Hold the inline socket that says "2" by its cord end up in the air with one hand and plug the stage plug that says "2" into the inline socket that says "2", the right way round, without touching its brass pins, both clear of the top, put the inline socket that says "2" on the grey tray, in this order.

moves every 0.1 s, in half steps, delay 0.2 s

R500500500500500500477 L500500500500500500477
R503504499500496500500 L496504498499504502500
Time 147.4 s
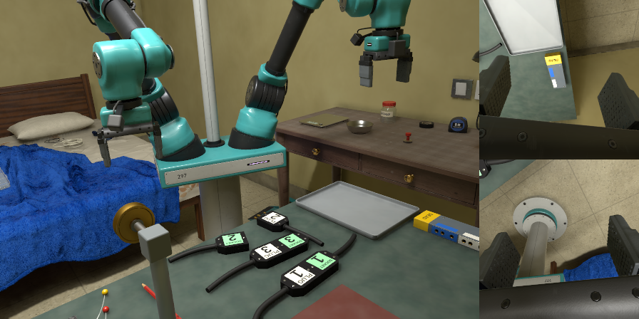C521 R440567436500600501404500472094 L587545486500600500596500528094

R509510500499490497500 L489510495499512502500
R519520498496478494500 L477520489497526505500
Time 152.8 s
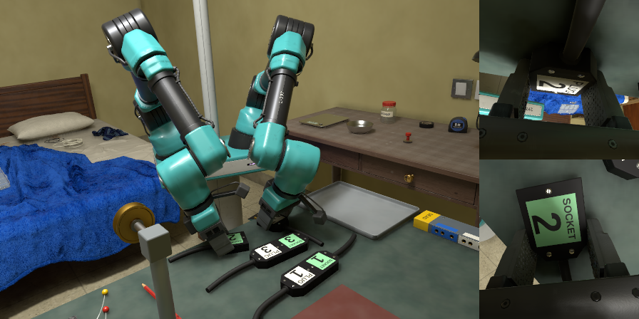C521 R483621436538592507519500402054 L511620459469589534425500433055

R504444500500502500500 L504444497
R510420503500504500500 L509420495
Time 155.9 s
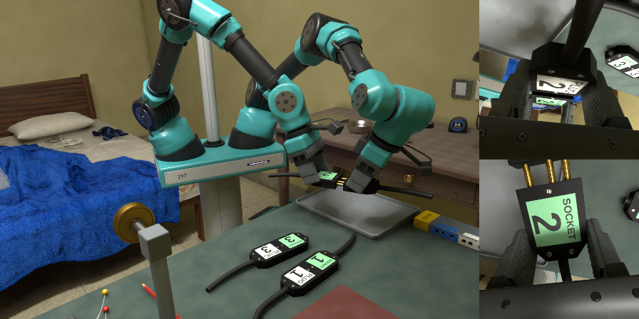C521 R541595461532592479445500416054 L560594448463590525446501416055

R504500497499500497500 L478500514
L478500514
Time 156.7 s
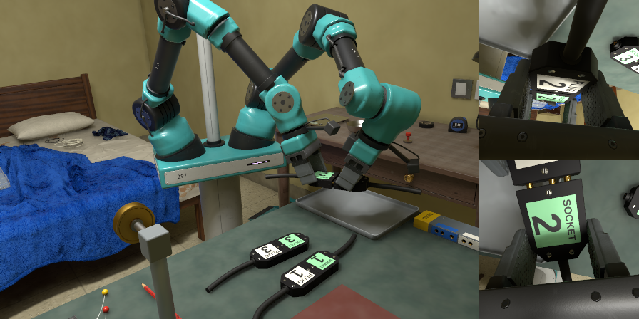C521 R539596462533592479446500416055 L556593451463590524446500416055

hold
R513496491499500497500 L482504509505502504500
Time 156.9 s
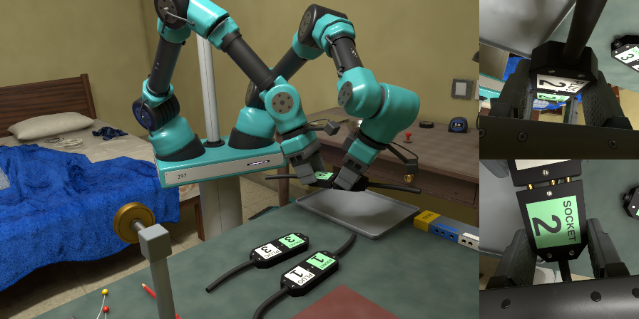C521 R539596462533592478445500416054 L555593451462590524446500416055

R512494488497498496500
R514496489
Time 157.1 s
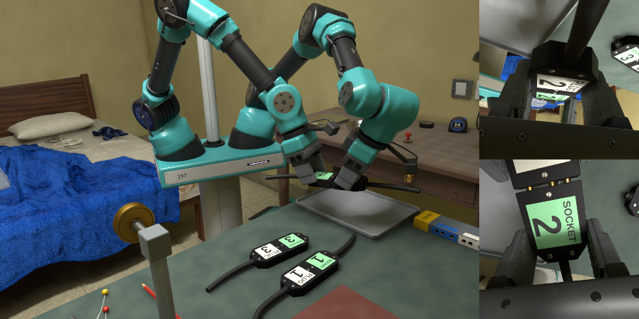C521 R539596462533592478444500417054 L555593451462590524447500415055

hold
R513496491
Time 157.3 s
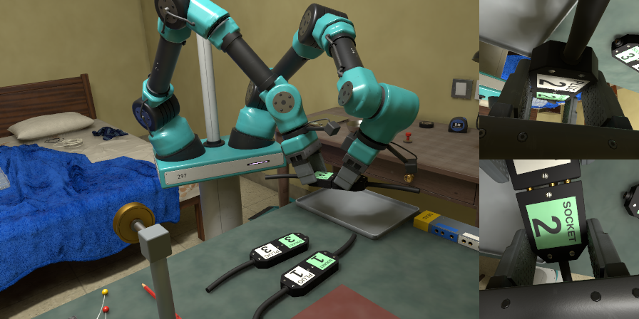C521 R539596462533592478445500416054 L555593451462589524446500416055

hold
R512496490497496496500 L482504509504504502500
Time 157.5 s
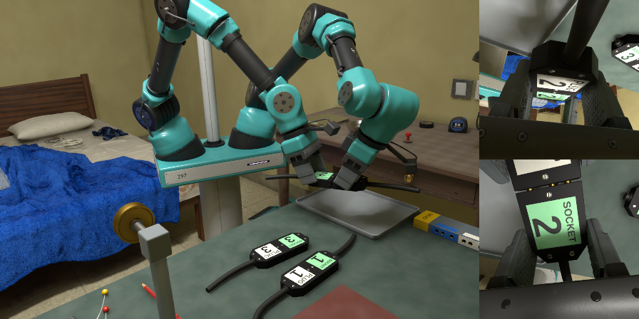C521 R539596462533592478445500416054 L555593451462589524446500416055

R512496488497494496500 L481506511504508502500
R513496491497500496500 L481506511503502504500
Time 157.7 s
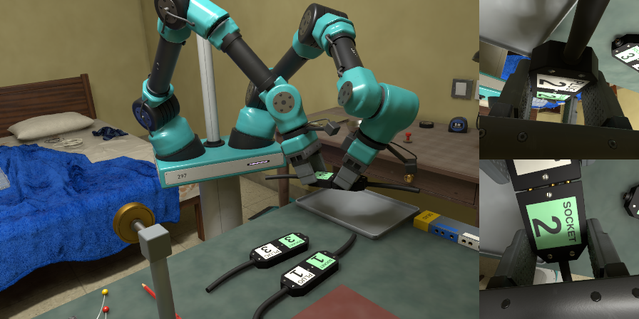C521 R539596462533592478445500416054 L555593451462589524446500416055

R515496492497508496500 L483506512503494504500
R513494491497504496500 L483504512503498504500
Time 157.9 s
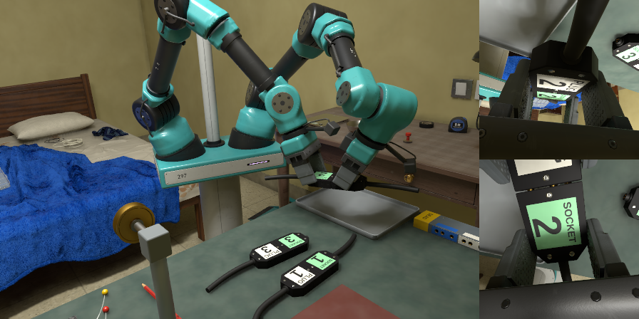C521 R539596462533592479446500416054 L554593451463590524445500416055

R512494488498496495500 L482504509505506504500
R514496489498500495500 L482504509505504504500
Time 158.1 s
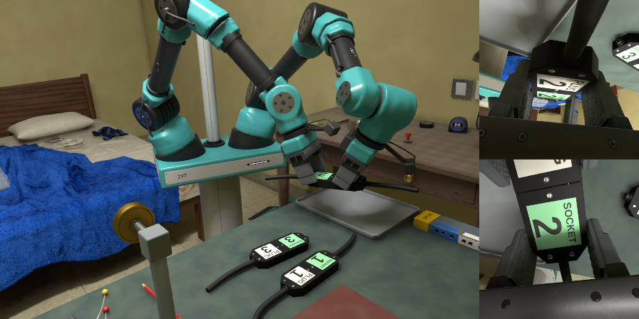C521 R539596462533592478445500417054 L554593452462590523447500415055

R515496492497506496500 L483506512503496504500
R513496491497502496500 L481506511503500504500
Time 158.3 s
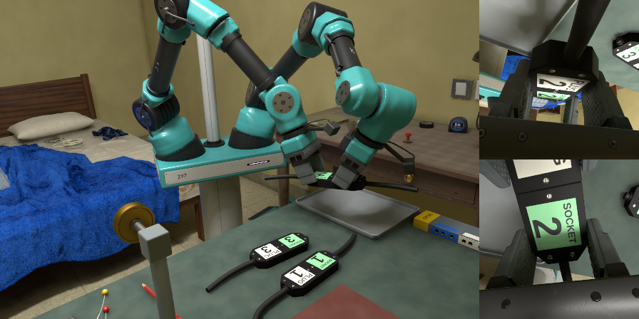C521 R539596462533592479446500416054 L554593452462589524446500416055

R513496486497494496500 L482506509503506504500
R513494486497496496500 L480506508
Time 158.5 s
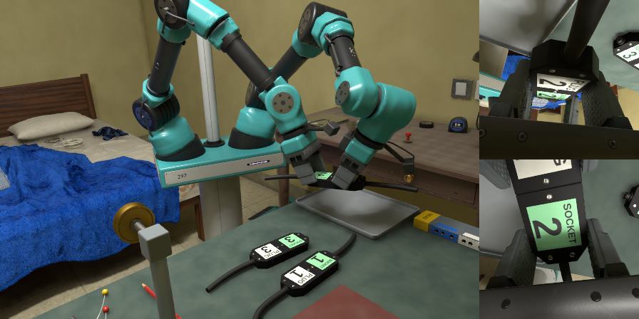C521 R539596462533592478445500416054 L554593452462590523447500415055

R515494492498502495500 L483504512505502503500
L487506509504500502500
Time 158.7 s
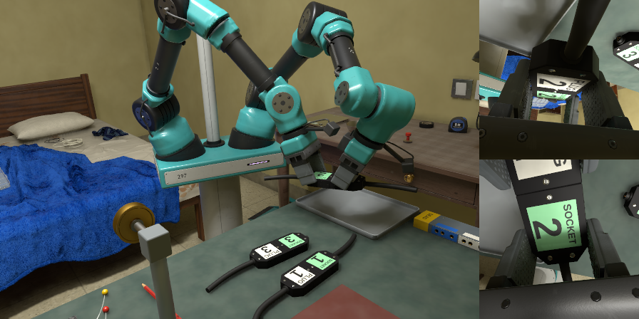C521 R539596462533592479446500416055 L553593452462590524446499416055

R512496493497502496500 L488504507
hold
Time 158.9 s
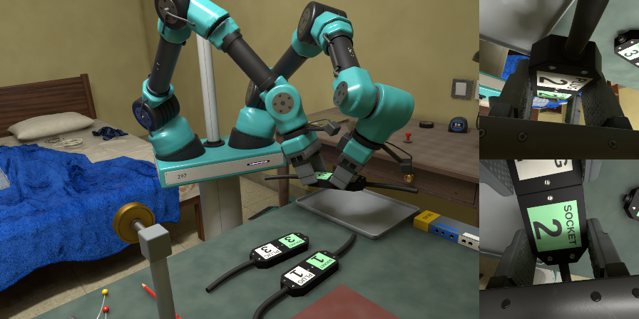C521 R539596462534592479446501416054 L553593453462589525445500416055

hold
R511494492498502499500 L495504502
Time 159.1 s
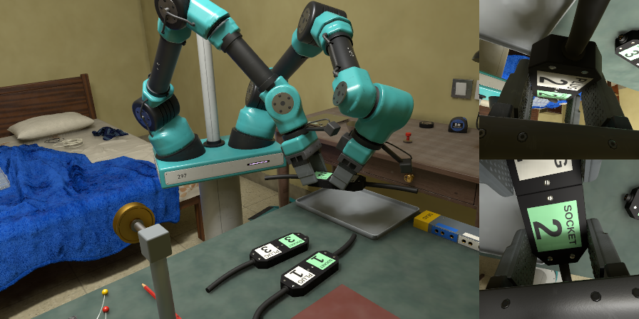C521 R539596462533592479446500416054 L553593453462589524445500416055

L501504498502500501500
R511494492500500500500 L507504495501498498500
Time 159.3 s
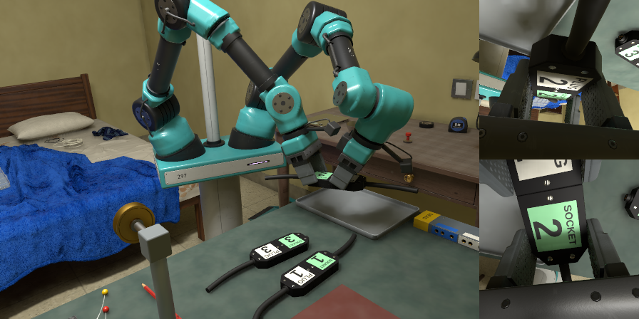C521 R539596462533592479446500416054 L553593453462589524445500416055

L511502492499498497500
hold
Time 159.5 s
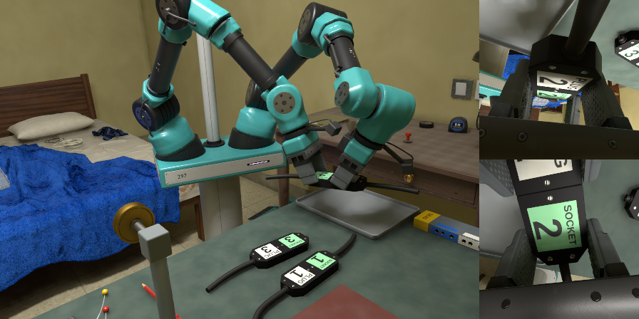C521 R540596461533592479445500416054 L554593452462589525445500416055

hold
hold
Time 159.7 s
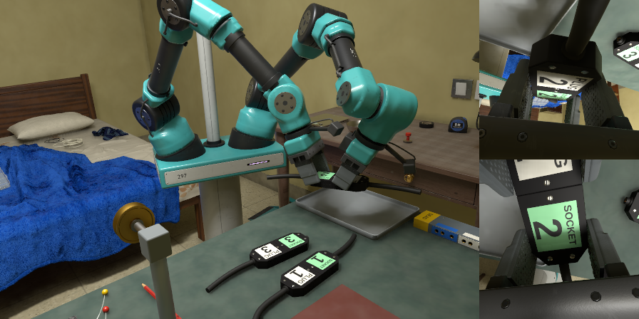C521 R541595461533592479446500416054 L555593451462589525445500416055

L503504499499500497530
L500504500
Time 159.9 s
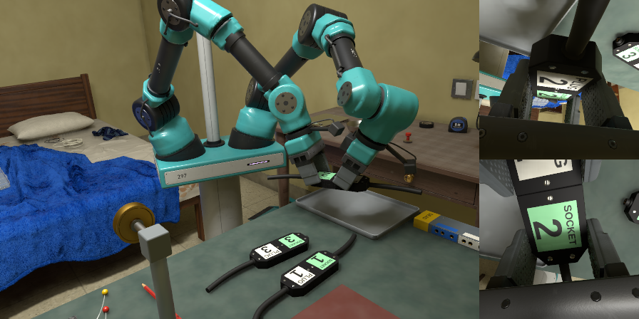C521 R541596461533592479446500416054 L555593451462589525445500416055

hold
L500498500
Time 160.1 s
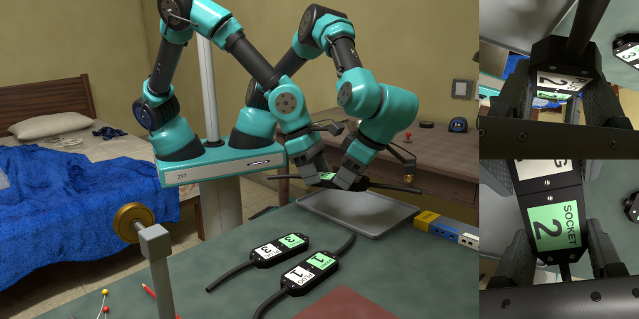C521 R541595461533592479445500416054 L555594451463589525445500416065

L506488496
L512474493
